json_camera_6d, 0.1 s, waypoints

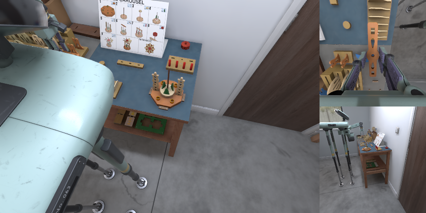R -439 -249 725, -1 51 86, -23 84 -49, 32. Base. Camera 1541, 0 -51 -86
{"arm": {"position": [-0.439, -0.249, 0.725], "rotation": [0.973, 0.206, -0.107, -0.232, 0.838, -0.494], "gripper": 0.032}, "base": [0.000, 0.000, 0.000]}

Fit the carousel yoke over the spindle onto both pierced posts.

{"arm": {"position": [-0.417, -0.246, 0.716], "rotation": [0.973, 0.202, -0.112, -0.231, 0.837, -0.497], "gripper": 0.023}, "base": [0.000, 0.000, 0.000]}
